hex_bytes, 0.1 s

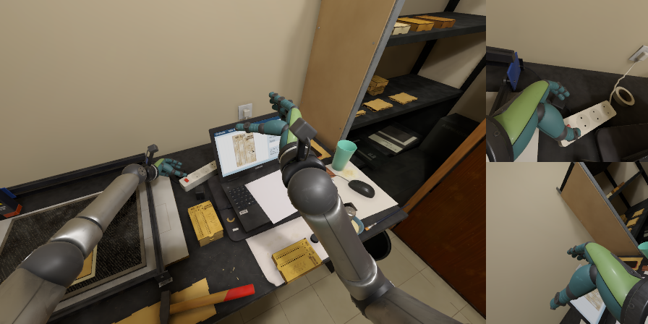R 34 228 407, -71 9 69, 66 -24 71, 96, tips 15 -12 123, 21 106 124, 4 106 125, -13 107 122, -28 104 102. L -268 621 614, 72 63 30, 51 -18 -84, 73, tips 15 -3 124, 23 -90 125, 6 -91 125, -10 -40 66, -21 -39 60. Camera 697, 0 68 73, 100 0 0

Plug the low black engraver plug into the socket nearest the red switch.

8008008008008008000008008008008008008008008008008008008008008008007FC7EA7FD84D7F87D25B9800800800800800800800800800800800800800800800
